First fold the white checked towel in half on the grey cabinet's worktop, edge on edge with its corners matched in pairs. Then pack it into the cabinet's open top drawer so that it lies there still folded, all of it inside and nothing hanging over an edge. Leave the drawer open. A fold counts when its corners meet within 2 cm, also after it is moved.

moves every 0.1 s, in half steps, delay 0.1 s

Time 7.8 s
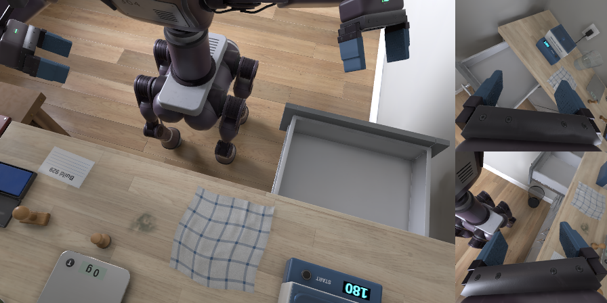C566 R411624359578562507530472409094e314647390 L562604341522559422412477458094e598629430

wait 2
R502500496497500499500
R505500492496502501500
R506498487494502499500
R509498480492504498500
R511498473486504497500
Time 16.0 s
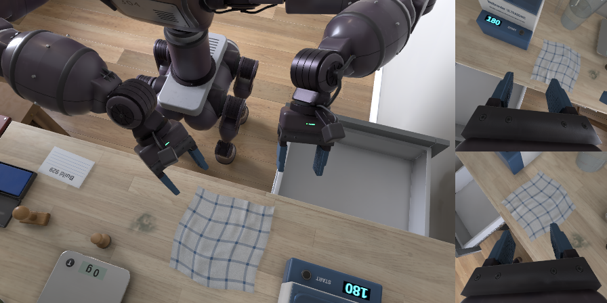C566 R478644302547575453429500429064e377591357 L529636302490571430401497510060e594611399

L455544446506522494500
L467532460504516495500
L483516478503510498500
hold
hold
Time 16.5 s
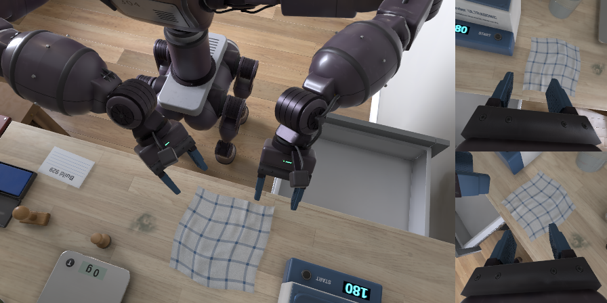C566 R478644302547575453429500429060e377591357 L521644291483574435403500526060e587602384

hold
R502516499500500500494 L497516499500500500494
R505536497500502500482 L496536498500502500482
R510564493 L494564494
R513580491500504500476 L493582493500504500469
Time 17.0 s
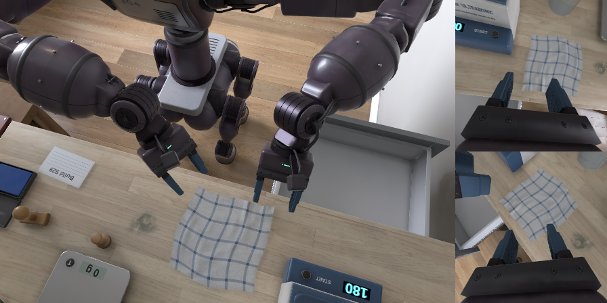C566 R479649302547575453429500430046e378593356 L520649291482574436404500527060e586601384

R514592493500506500500 L491592494500504500500
R514588493500506500494e527550490 L492590495500504500464
R510572493e523540492 L493572497500504500500
R507552496 L496554498
R503540498500502500500 L497540499
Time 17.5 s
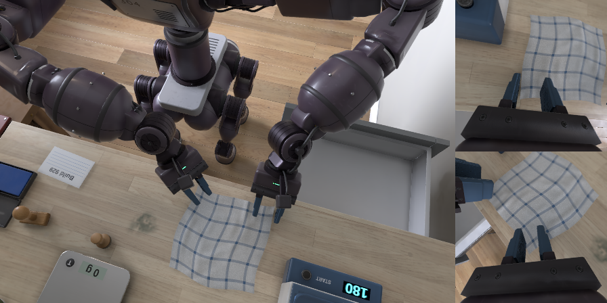C566 R482670300545575451427500432024e384605353 L518670289480574436405500530031e582599376

R502532499 L497530499
R500526500 L500526500
R500522500 L501526502
R502518499500500500500 L501528502503500501500
L503528501
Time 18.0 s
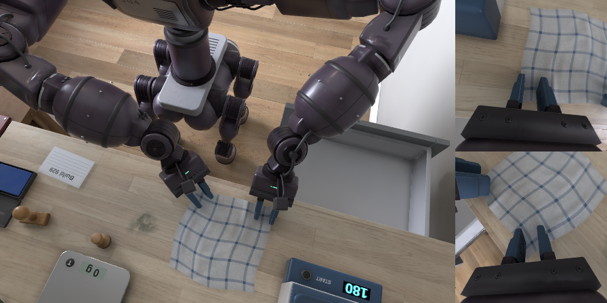C566 R482676300545574450426500433024e385610352 L518674289480573435405501530024e579597372

hold
hold
R502510496501500502490 L501518502504500499490
R504508495501500502490 L498510501504500499490
R504508495501500502490 L498510501503500501490
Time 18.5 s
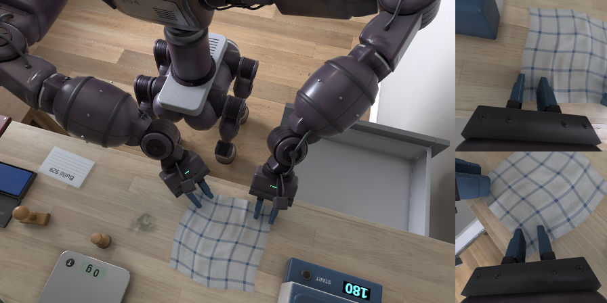C566 R482676300545574450426500433024e385611352 L517674289480574435405501530024e579598373

R506508494 L497510499
R507508496500500500492 L496510501
R505508497502500499493 L497510499503498501492
R503508498 L500510500503498501493
R503508498501500502495 L500510500503500501493
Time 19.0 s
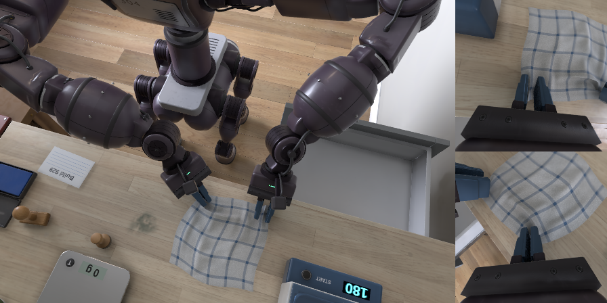C566 R483676300545574450426500433004e385611352 L517674290480574435405500530014e579598373

R503508498
hold
hold
L502510499
hold
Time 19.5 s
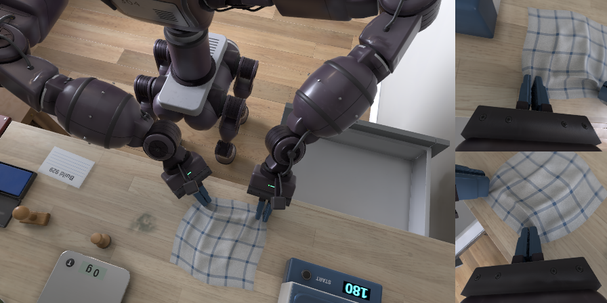C566 R483676300545574450426500433002e386611352 L516674290479574436405500530006e579598373

hold
R499492503 L502492503
R498470508e492474503 L501472509
R498436516e488450508 L497436514500500500495
R499410527e484436513 L495410522
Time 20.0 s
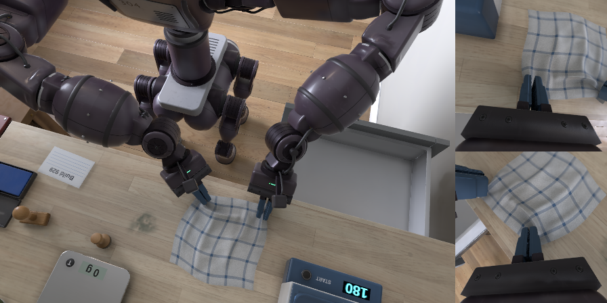C566 R483672300545574450426500433002e385609352 L517671291480574436405500530005e581599375

R499402534e482432516 L497400533
R500410540502498499500e482438516 L501404538
R504414550e484436520 L505408547
R507416565 L505414559
R510420574 L507418569e525526553
